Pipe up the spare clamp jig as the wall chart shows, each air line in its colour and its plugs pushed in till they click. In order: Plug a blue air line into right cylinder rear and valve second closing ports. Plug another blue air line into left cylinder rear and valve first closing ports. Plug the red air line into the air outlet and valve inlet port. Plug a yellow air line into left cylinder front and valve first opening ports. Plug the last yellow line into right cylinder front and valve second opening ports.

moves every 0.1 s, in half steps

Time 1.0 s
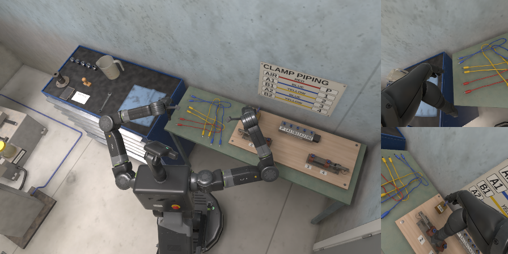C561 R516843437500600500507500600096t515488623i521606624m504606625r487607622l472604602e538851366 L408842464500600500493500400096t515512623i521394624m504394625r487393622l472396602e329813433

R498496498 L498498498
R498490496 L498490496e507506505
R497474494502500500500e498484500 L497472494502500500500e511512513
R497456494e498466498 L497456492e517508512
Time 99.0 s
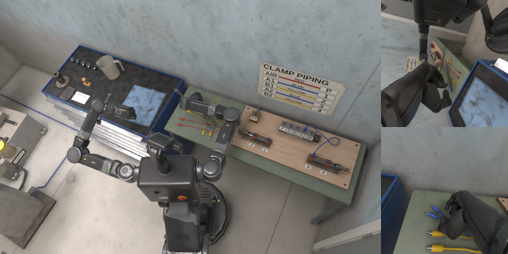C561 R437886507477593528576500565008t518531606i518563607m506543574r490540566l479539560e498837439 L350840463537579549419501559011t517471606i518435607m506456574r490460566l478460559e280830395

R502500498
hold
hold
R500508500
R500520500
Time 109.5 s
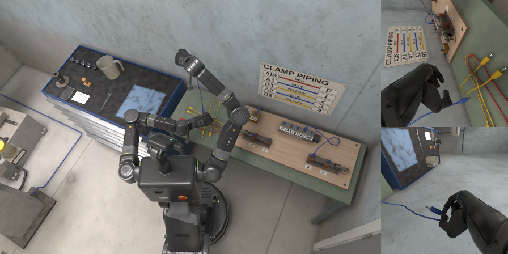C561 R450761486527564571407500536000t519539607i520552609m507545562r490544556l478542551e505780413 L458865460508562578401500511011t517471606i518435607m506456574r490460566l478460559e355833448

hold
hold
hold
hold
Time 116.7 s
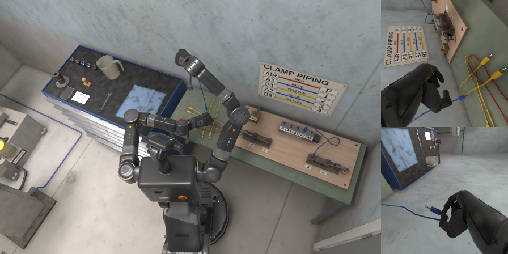C561 R450761486527564571407500536000t519539607i520552609m507545562r490544556l478542551e505780413 L458865460508562578401500511011t517471606i518435607m506456574r490460566l478460559e355833448

hold
hold
hold
hold
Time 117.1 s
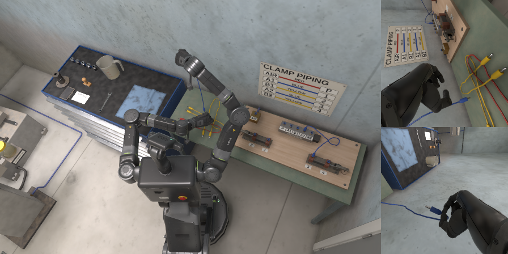C561 R450761486527564571407500536000t519539607i520552609m507545562r490544556l478542551e505780413 L458865460508562578401500511011t517471606i518435607m506456574r490460566l478460559e355833448

hold
hold
hold
hold
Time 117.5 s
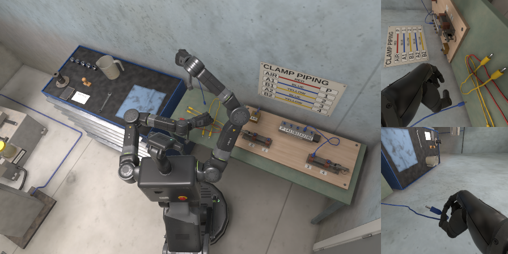C561 R450761486527564571407500536000t519539607i520552609m507545562r490544556l478542551e505780413 L458865460508562578401500511011t517471606i518435607m506456574r490460566l478460559e355833448

hold
hold
hold
hold
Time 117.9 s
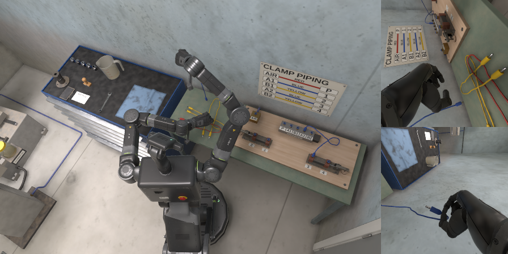C561 R450761486527564571407500536000t519539607i520552609m507545562r490544556l478542551e505780413 L458865460508562578401500511011t517471606i518435607m506456574r490460566l478460559e355833448

hold
hold
hold
hold
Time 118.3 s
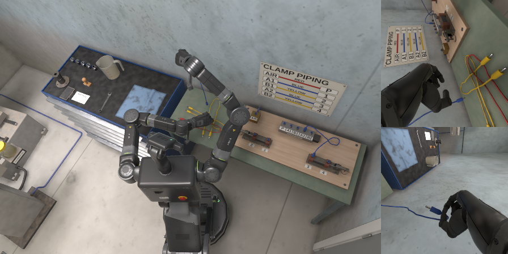C561 R450761486527564571407500536000t519539607i520552609m507545562r490544556l478542551e505780413 L458865460508562578401500511011t517471606i518435607m506456574r490460566l478460559e355833448

hold
hold
hold
hold
